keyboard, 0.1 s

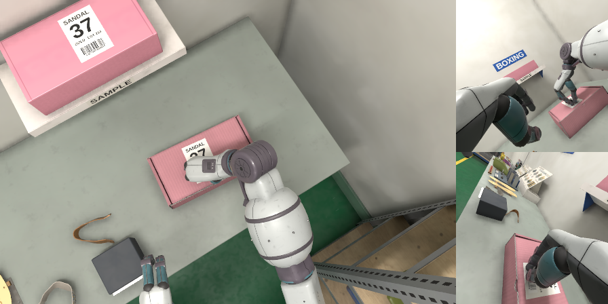R -66 1140 211, -6 99 10, -100 -6 6, 0, tips 22 47 154, 30 65 155, 6 65 155. L -158 1014 -48, -14 79 60, 17 62 -77, 40, tips 22 -28 154, 29 -88 155, 6 -88 154. Base. Camera 1245, 0 97 24, 100 0 0

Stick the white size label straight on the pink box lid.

R> a1 s1 thumb 1 2 -2 index 0 -4 -1 middle 0 -2 -1 L> x1
